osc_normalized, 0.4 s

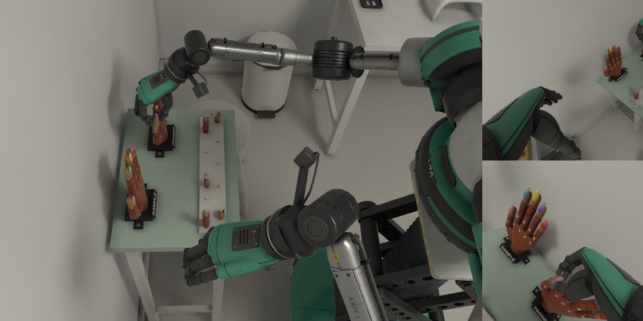R 683 -225 168, 4 -1 -100, 93 37 3, 10, tips 15 35 124, 23 60 125, 6 59 125, -10 43 56, -22 42 51. L 477 218 375, 0 0 -100, -100 0 0, 96, tips 15 12 123, 21 -106 124, 4 -106 125, -13 -107 122, -28 -104 102. Base. Camera 494 484 1023, -3 -58 -82, -100 -5 7

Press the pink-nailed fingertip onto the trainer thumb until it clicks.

[-0.006, -0.005, -0.089, 0.014, 0.000, 0.001, 1.00, 0.000, 0.000, 0.000, 0.000, 0.000, 0.000, 0.000, 0.000, 0.000, 0.000, 0.000, 0.000, 0.000, 0.000, 0.000, 0.000, 0.000, 0.000, 0.000, 0.000, 0.000, -1.00, 0.000, 0.000, 0.000, 0.000, 0.000, 0.000, 0.000, 0.000, 0.000, 0.000, 0.000, 0.000, 0.000, 0.000, 0.000, 0.000, 0.000, 0.000]
